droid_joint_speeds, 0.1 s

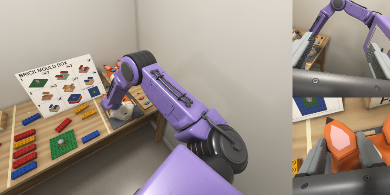R joints 111 4 8 84 25 34 142, 687 -267 66, 75 -20 -63, -25 -97 0, 53. L joints 146 106 64 121 143 90 -84, 331 258 508, 0 -100 -7, -100 0 -1, 94. Torso joints 806. Base. Head -45 48. Camera 107 -56 700, 48 -47 -74, -70 -71 0

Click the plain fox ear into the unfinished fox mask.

[-0.01, 0.00, 0.00, -0.02, 0.01, -0.01, -0.01, 0.54, 0.00, -0.01, -0.01, -0.01, 0.00, 0.00, -0.01, 0.00, 0.001, 0.000, 0.000, 0.00, 0.00, 0.00]
